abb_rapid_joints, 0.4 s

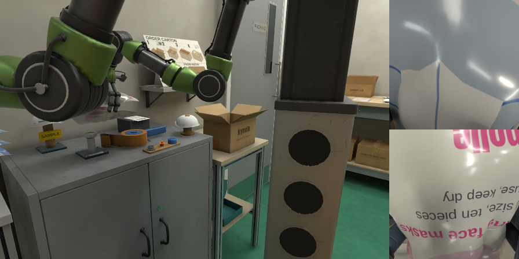R joints -13 9 112 -9 -81 -153, 554 -106 301, 2 17 -99, -98 20 1, 87, tips 0 -53 145, 12 52 146, -12 50 146. L joints 18 21 92 43 -103 88, 622 318 289, 24 4 -97, 14 -99 -1, 96, tips 0 57 145, 12 -55 146, -12 -56 146. Torso joints 784. Base. Camera -95 540 436, 39 -88 -25, -91 -41 -1
T_ROB_R: MoveAbsJ [-12.9,8.6,112.1,-8.5,-81.1,-153.4], vmax, fine, tool0;
T_ROB_R: g_MoveTo 87.1;
T_ROB_R: Set_thumb [0.0,-53.2,145.2];
T_ROB_R: Set_index [11.5,51.8,146.1];
T_ROB_R: Set_middle [-11.5,50.1,146.3];
T_ROB_L: MoveAbsJ [18.3,21.1,91.7,42.8,-103.0,88.0], vmax, fine, tool0;
T_ROB_L: g_MoveTo 95.8;
T_ROB_L: Set_thumb [0.0,57.0,144.8];
T_ROB_L: Set_index [11.5,-55.4,146.2];
T_ROB_L: Set_middle [-11.5,-56.2,146.2];
Set_torso [784.4];
Set_base [0.0,0.0,0.0];

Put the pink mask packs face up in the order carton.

T_ROB_R: MoveAbsJ [-12.8,8.5,112.1,-8.4,-81.1,-153.5], vmax, fine, tool0;
T_ROB_R: g_MoveTo 71.9;
T_ROB_R: Set_thumb [0.0,-50.5,145.4];
T_ROB_R: Set_index [11.5,48.4,146.3];
T_ROB_R: Set_middle [-11.5,48.7,146.4];
T_ROB_L: MoveAbsJ [18.2,21.1,91.7,42.7,-103.0,88.1], vmax, fine, tool0;
T_ROB_L: g_MoveTo 80.7;
T_ROB_L: Set_thumb [0.0,53.1,145.2];
T_ROB_L: Set_index [11.5,-52.2,146.7];
T_ROB_L: Set_middle [-11.5,-52.0,146.6];
